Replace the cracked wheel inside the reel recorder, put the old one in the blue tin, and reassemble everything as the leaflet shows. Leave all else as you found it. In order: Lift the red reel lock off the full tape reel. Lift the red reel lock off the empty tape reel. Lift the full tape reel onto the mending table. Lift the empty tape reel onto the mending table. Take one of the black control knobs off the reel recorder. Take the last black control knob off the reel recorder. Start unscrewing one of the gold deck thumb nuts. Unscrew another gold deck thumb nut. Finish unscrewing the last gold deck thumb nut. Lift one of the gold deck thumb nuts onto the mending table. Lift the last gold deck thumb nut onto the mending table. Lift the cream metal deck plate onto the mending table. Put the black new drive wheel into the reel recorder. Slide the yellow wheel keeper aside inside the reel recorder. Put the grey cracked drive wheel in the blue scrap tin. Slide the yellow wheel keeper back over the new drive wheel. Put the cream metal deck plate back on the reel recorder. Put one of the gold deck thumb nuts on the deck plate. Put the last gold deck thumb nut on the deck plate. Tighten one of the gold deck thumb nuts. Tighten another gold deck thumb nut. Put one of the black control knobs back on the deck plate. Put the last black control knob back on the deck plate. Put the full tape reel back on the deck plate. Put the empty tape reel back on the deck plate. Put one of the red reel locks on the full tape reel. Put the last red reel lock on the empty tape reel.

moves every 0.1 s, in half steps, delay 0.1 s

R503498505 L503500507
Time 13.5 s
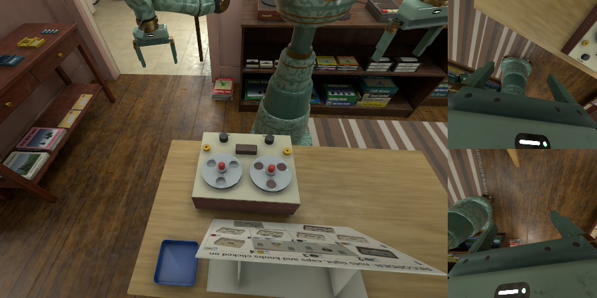C553 R437610434501600500402501481110e497569480 L616580386502600501401502483110e667537443

R499500506 B501497499
B504491496
B508482491
B512473487
B516465484
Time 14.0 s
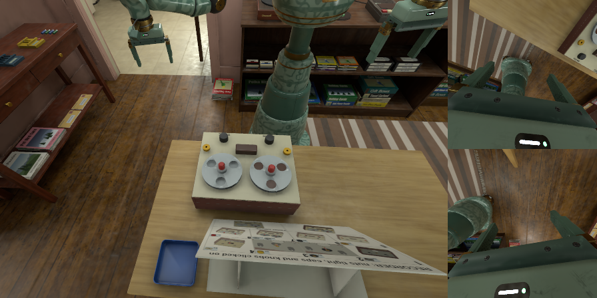C553 R428610434501600500401501483110e490569478 L606580380501600501401501485110e659537436

B519458480
B521452477
B523447475
B524443474
L505518460 B526442473
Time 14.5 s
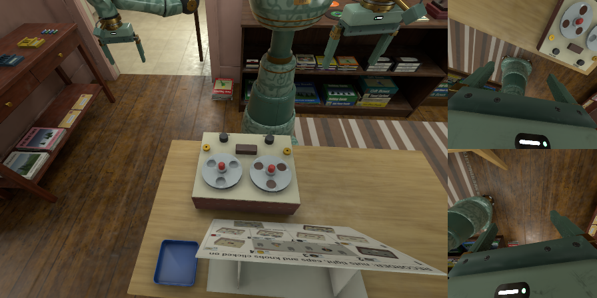C553 R397610438501600498400501493110e463568469 L570578369502600499400501494110e625536415

L504518464 B527442473
B525443474
L500496510 B523446475
L501500504 B521451476
B519457479
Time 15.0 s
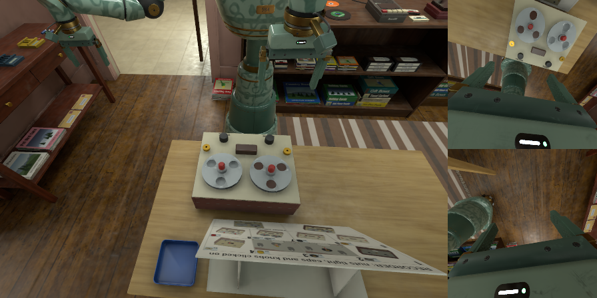C553 R363611437502600499400502502110e432568463 L528579351502600500400502504110e587535394

B516463483
R506496499 B513472487
B509482491
B503490497
R479512519
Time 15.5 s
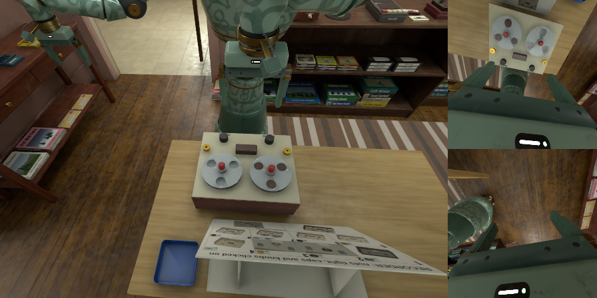C553 R350610436501600500400501507110e415567461 L511581343501600501400501508110e567535386

hold
hold
hold
hold
hold
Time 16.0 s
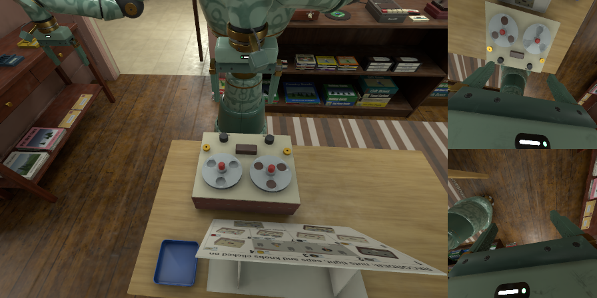C553 R349610437501600500400501507110e415567461 L510580343501600500400501508110e566535386

hold
hold
hold
hold
L497498504e505490495
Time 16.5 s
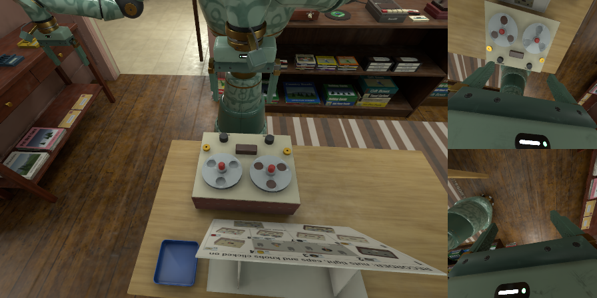C553 R348610437501600500400501507110e415567461 L510580344501600500400501508110e566535386

Le514472486
L500498500e518458479
L500498500e518452479
Le513450482
Le511450486
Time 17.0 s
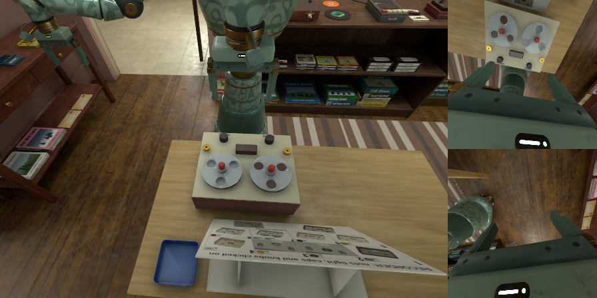C553 R348610437501600500400501507110e415567461 L509580344502600500400502508110e570524382

L500498502e506448487
Le502446488
Le501454492
hold
hold
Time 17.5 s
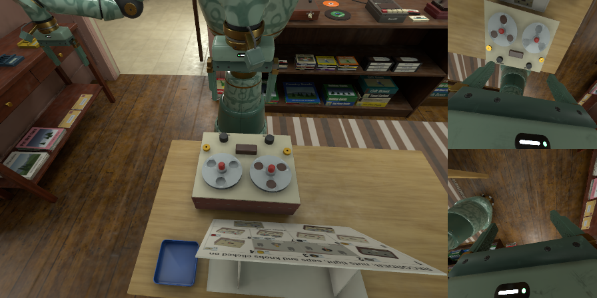C553 R348611437501600500400501507110e415567461 L509580344501600500400502508110e571513379

hold
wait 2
R498500498502496502500
R497498495503492505500
R497498491507486507500
R494498485510478512500
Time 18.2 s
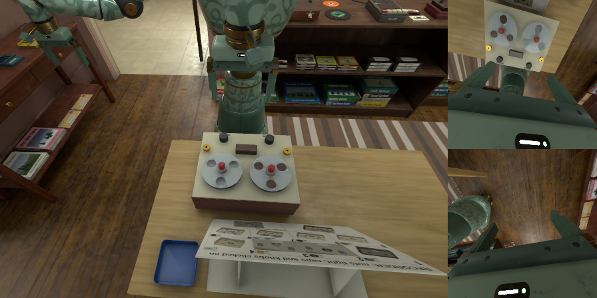C553 R348610437499600502400499502110e415567460 L509580344501600500400501508110e571513379

R491496478512470514500
R490494472515462519500e504504499
R490492462519456521500
R492488452520450524500
R494484438520444528500
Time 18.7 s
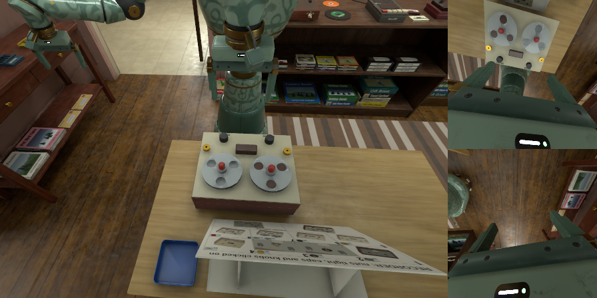C553 R345609429480597513407485467110e417568458 L509580344501600500400501508110e571513379

R501482423521436530500e515508494
R509478408523430532500e513508496
R518474393523424534500e517508493
R535470376524420538500e520510489
R556466359524414540500e522510491
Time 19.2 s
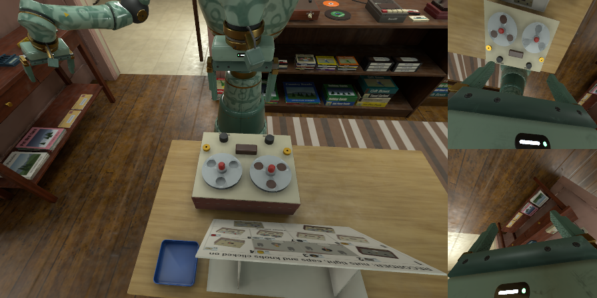C553 R347603404445583507453477415110e421570456 L509580344501600500400501508110e571513379

R580462347521408544500e524512492
R602450341520404550500e521510495
R616432337518400564500e511506498
R626412339515396580500e498498502
R647404350513396591500e485492506
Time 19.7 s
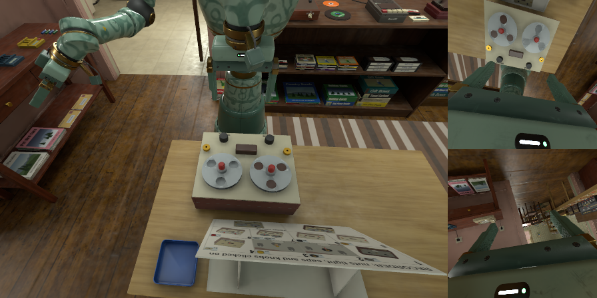C553 R373589361423550460546498411110e425572454 L509580344501600500400501508110e571513379

R680410370510394597500
R720434399508392599500
R757466439506388598500
R784504488504386596500
R789538542501384591500
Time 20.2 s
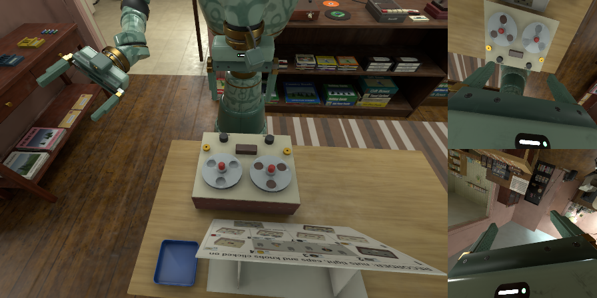C553 R430572334476503403572568484110e418568456 L509580344501600500400501508110e571513379

R776556582497384581500
R739552597494390562500
R694536587494400546500
R649524567498410536500
R611522553504418535500e489468421
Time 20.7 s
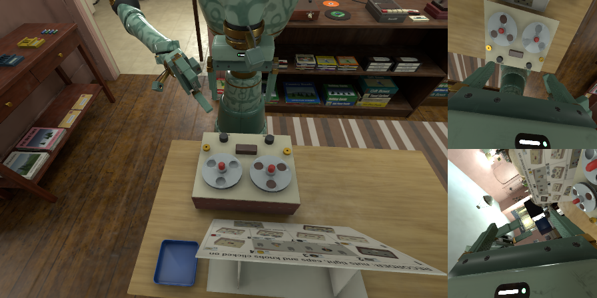C553 R491583352559509420515596522110e414564452 L509580344501600500400501508110e571513379

R573528549508426540500e489462417
R537540545511436546500e490456423
R506550539512444551500e494454428
R479552531513452555500e495450434
R452552518513462559500
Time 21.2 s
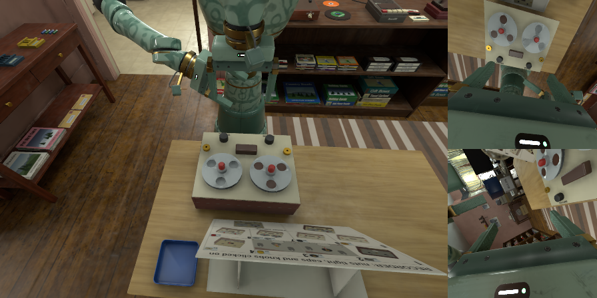C553 R508595367585547476457588521110e411552429 L509580344501600500400501508110e571513379

R432546507510470560500
R415538498508476560500
R405528488506482560500
R402516482505486556500
R402506478503490553500
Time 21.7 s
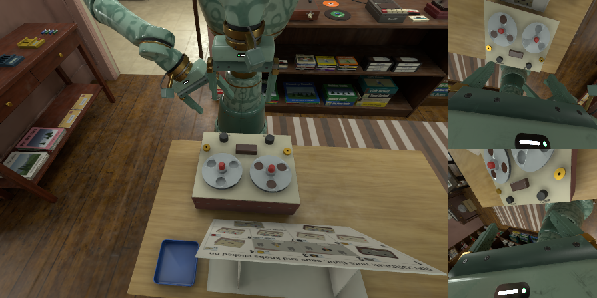C553 R488606368551586499414551510110e410539417 L509580344501600500400501508110e571513379

R405498474502496549500
R411490473501498543500
R421486477500500538500
R433484479499500532500
R444484483498500526500
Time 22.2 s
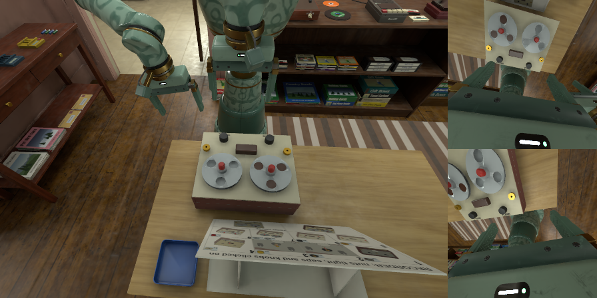C553 R465605362513599501401513506110e409530412 L509580344501600500400501508110e571513379

R458484485497502520500
R473490491498502512500
R487494496499502506500
hold
hold
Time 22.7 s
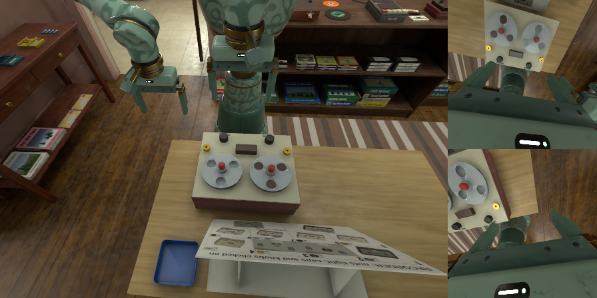C553 R456602359500600500400500507110e409528411 L509580344501600500400501508110e571513379

hold
hold
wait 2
R500498500e499496496 Le500496498
Re497498495
R500498502e496504497 Le503504496
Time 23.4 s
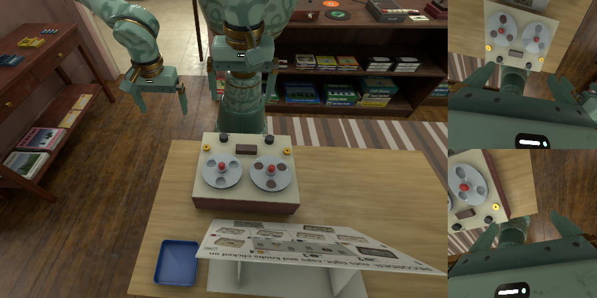C553 R456602359500600500400500507110e409528410 L509580344501600500400501508110e571513379

Re496508497 L500496500e503506496
Re494510497 L500496502e503508496
Re494512497 Le505510495
Re494514497 Le505510495
Re494516497 Le505512495
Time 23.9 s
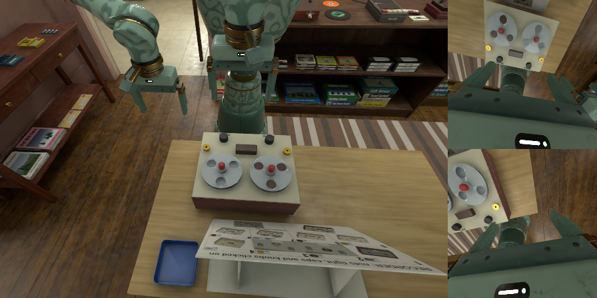C553 R456602359500600500400500507110e407530410 L509580344501600500400501508110e572515378

R500496500e493516495 Le505512495
Re493518495 Le505514495
Re493520495 L502498502e505514495
Re493520495 Le505514495
Re493520495 Le503516494
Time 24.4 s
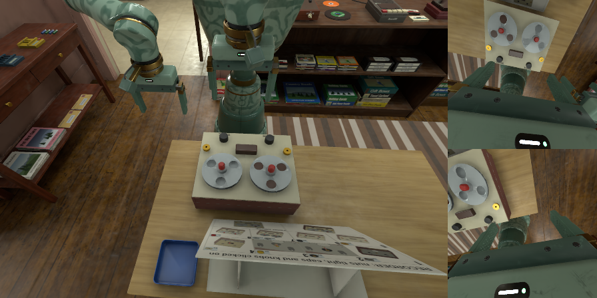C553 R456602359500600500400500507110e405536409 L509580344501600500400501508110e573519376

Re493518493 L500498502500502500500e503516494
Re493520493 Le503516494
Re493522493 Le501516494
Re493522493 Le501516494
Re495520493 Le501516494
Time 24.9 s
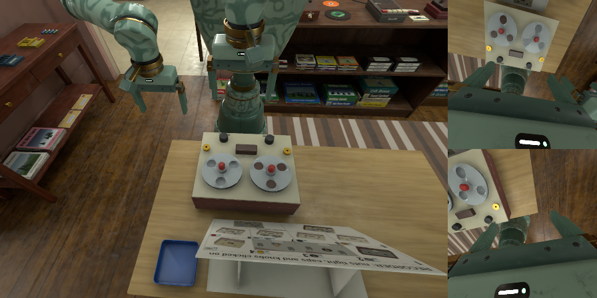C553 R456602359500600500400500507110e402541408 L509580344501600500400501508110e574523375

R502500502e495518493 Le501516494
Re495520493 Le501516494
Re495520493 Le501516494
Re495518491 Le501514496
Re495520491 Le501516496
